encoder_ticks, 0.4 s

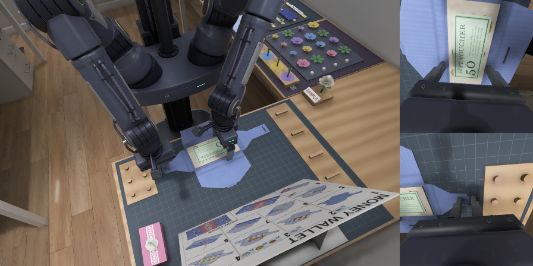R joints -8 45 -12 110 -19 27 15, 432 -183 13, 0 6 -100, 1 -100 -6, 21. L joints -14 55 10 103 -45 39 -30, 430 35 13, 0 -1 -100, -100 -1 0, 99. Torso joints 524. Base. Camera 799 -152 694, -54 16 -82, 38 92 -7
1956,2556,1914,3301,1837,2352,2224,21,1892,2674,2156,3218,1535,2489,1706,99,524,0,0,2048

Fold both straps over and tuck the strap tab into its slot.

1950,2557,1916,3302,1840,2351,2229,20,1893,2683,2153,3217,1532,2482,1708,100,523,0,0,2048
